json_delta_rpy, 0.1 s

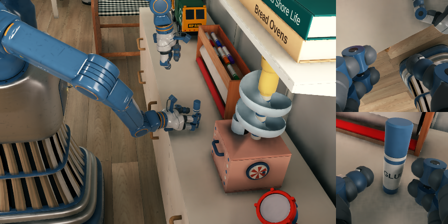R 624 -110 43, 90 38 -19, 39 -92 4, 40, tips 0 -32 116, 15 30 117, -15 31 117. L 560 -2 218, 18 5 -98, -45 -88 -13, 31, tips 0 27 116, 15 -26 117, -16 -26 118. Camera 372 -1107 805, 14 80 -59, 99 -15 3

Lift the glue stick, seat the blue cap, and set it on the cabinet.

{"right": {"position": {"x": -12.7, "y": -7.6, "z": 6.0}}}
